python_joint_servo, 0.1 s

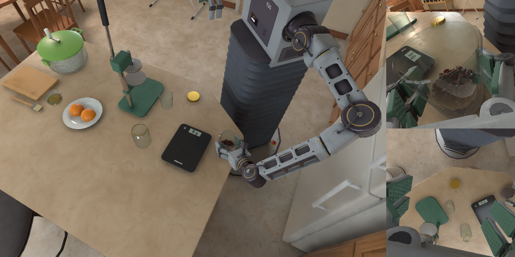R joints 124 30 -85 114 -53 98 -93, 352 -13 459, 0 0 -100, 0 100 0, 112. L joints 13 89 -52 95 -20 66 -124, 392 389 53, 5 -91 -42, -100 -5 0, 84. Torso joints 473. Camera 719 865 1056, -17 -51 -84, -95 32 0
right.servo_j([2.171, 0.532, -1.475, 1.981, -0.933, 1.709, -1.619])
right.gripper.move(0.112)
left.servo_j([0.219, 1.547, -0.903, 1.660, -0.342, 1.158, -2.164])
left.gripper.move(0.084)
torso.move(0.473)

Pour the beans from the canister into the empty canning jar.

right.servo_j([2.171, 0.533, -1.475, 1.982, -0.932, 1.709, -1.619])
left.servo_j([0.221, 1.573, -0.900, 1.689, -0.335, 1.142, -2.147])
left.gripper.move(0.068)
